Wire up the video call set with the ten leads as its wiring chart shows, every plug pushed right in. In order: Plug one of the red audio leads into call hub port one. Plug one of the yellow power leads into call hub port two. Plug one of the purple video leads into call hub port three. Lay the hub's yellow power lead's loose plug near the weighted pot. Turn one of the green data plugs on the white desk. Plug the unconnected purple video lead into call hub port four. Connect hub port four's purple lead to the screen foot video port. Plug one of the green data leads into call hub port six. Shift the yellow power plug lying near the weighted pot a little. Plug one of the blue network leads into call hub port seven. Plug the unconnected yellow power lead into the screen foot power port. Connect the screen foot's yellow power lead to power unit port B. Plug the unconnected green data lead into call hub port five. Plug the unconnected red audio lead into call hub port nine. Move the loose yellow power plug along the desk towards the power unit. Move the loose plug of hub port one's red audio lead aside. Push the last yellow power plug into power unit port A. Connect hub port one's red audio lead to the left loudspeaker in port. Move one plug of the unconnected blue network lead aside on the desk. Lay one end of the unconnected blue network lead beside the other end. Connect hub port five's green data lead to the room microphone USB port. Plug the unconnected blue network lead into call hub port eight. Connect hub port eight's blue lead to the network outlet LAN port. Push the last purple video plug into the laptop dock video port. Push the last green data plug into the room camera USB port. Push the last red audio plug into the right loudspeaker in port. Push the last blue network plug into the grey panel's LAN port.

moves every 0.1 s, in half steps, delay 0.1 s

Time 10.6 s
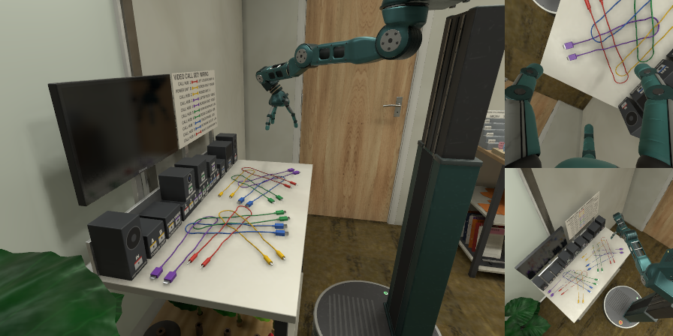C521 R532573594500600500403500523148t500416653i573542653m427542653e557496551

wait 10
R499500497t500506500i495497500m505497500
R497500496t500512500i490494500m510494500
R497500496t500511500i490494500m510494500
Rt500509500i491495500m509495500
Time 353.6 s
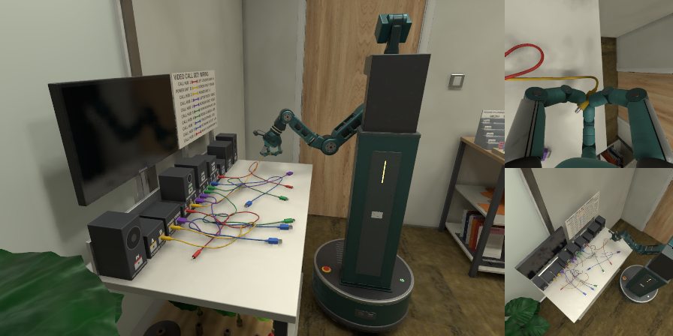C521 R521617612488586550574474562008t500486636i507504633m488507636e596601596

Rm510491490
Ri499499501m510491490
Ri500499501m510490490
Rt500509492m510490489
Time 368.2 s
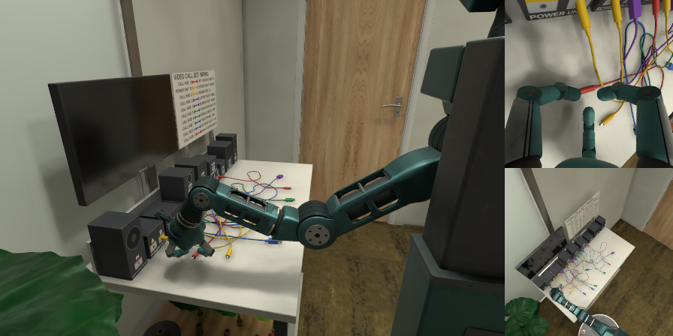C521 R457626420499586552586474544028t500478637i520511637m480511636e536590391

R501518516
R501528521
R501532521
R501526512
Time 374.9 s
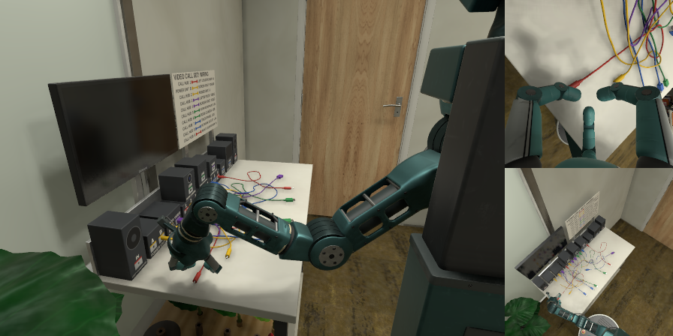C521 R468621401505586551591475534027t500478636i519511636m481511636e541596381

R551518571501486498500
R546524564501488498500
R533522546501492498500
R521516529501496498500
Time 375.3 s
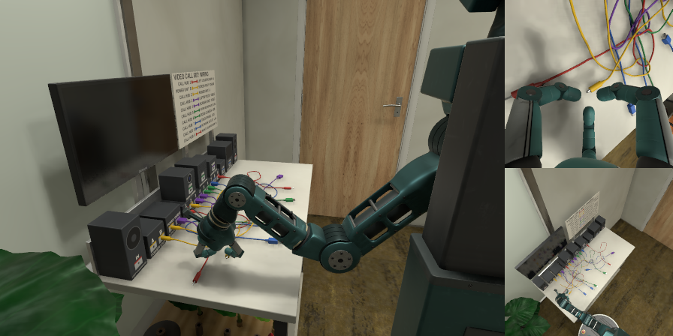C521 R479624416499586551587475543027t500478636i519511636m481511636e550605389

R512508513
hold
R500500500500500500500
R498500499
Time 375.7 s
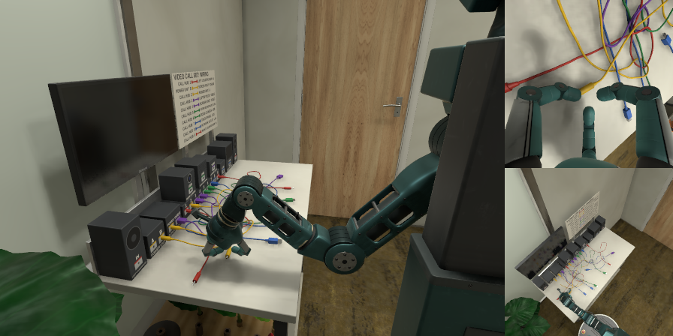C521 R482626420499586552586474545027t500478636i519511636m481511636e553607391

R499502502
R498510508500498500500
R499518515
R499526520498498499500
R499532520
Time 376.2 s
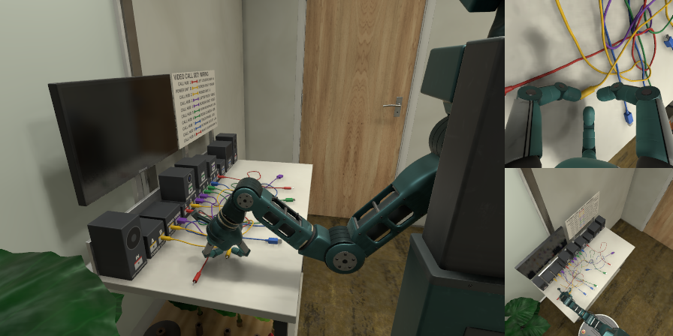C521 R481629422498586551585474546027t500478636i519511636m481511636e554608392

R499526511
R499516502t500502500i498499500m502499500
R500508500t500504500i496498500m504498500
R500504500t500504500i496497500m504498500
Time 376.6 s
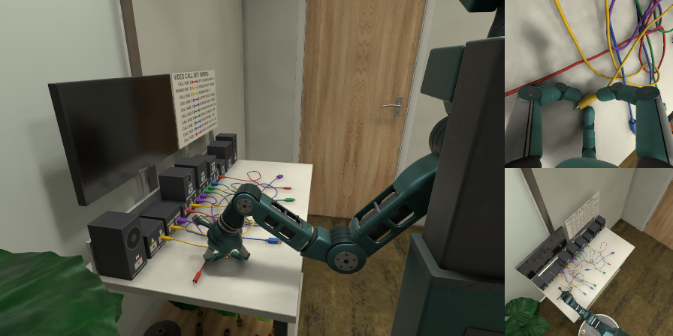C521 R481634424498586551585474546025t500479636i518511637m482510636e555609393

Rt500504500i496497500m504498500
R500504500t500504500i496497500m504498500
Ri496497500m504498501
Rt500504500i500500499m500500501
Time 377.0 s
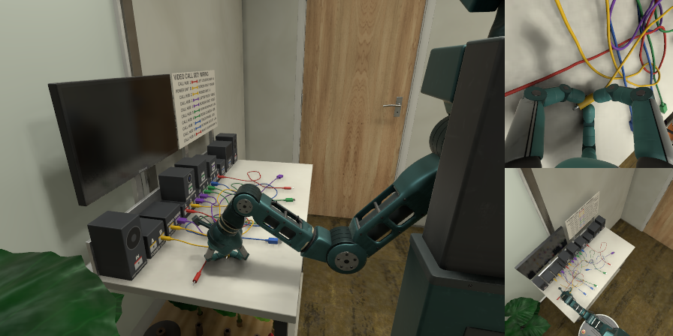C521 R481634424498586551585474546015t500485636i514508637m486508636e555609393

Rt500503498i493496495m505497496
Rt500507494i487492489m511493490
Rt500510491i482490485m517491485
Rt500510493i484491487m516491487
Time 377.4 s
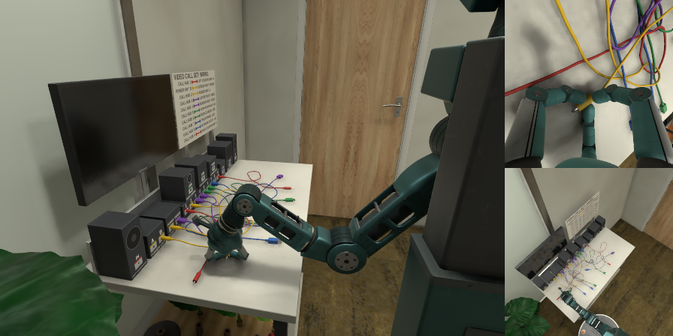C521 R481634424498586551585474546012t500486635i512507636m487508636e555609393

Ri486492489m516491487
hold
Rt500509493i487493490
R502494501
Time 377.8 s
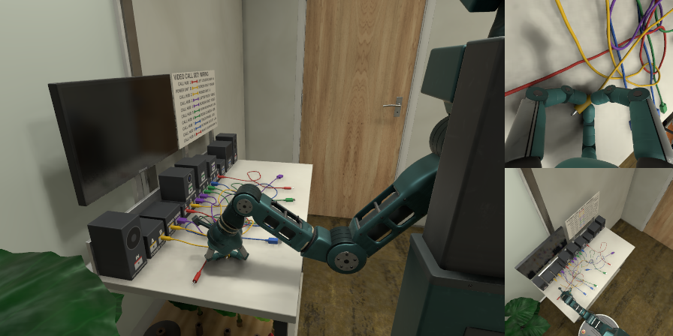C521 R481634424498586551585474546011t500487635i511506635m487508636e555609393

R500484500
R499468497t500507495i489494492m515491488
R498458490502502501500t500505496i492496494m512493491
R495464470500508500500
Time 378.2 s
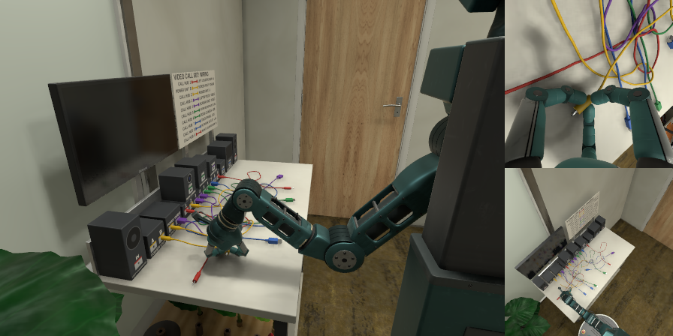C521 R481629424498586551585474546011t500487635i511506635m487508636e554608393

R492478449500516500500
R488490427500522500500
R486500412500524500500
R484502409500518500500i492496495
